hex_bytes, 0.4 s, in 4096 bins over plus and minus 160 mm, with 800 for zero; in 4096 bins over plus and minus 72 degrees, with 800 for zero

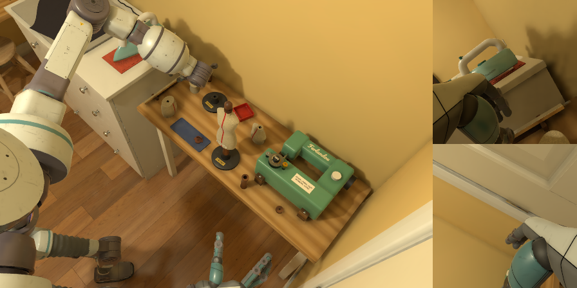R 75 908 218, 41 -12 90, 91 -1 -41, 119, tips 21 -14 152, 30 130 154, 6 130 155. L -185 1085 1042, -27 93 27, 67 38 -64, 22, tips 21 -37 154, 33 -79 154, 9 -79 155. Base. Camera 1930, 0 85 53, 100 0 0

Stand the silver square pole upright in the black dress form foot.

8008008008008008000008008008008008008008008008007FE806834800800800D0D800800800800800800800800800800800800
